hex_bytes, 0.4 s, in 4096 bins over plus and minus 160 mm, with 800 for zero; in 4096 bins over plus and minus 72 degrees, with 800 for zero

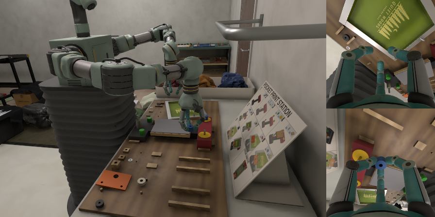R 90 403 750, -1 100 0, -94 -1 35, 21, tips 0 -18 146, 17 10 146, -15 9 146. L 32 381 1143, 0 100 0, 95 0 -30, 39, tips 0 28 147, 24 -14 146, -24 -14 146. Base. Camera 521, -2 39 92, 100 6 0

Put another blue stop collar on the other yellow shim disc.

70C6617F4809807726F52800800800800800800800800800808800802800800800B8D800800800800800800800800800800800800
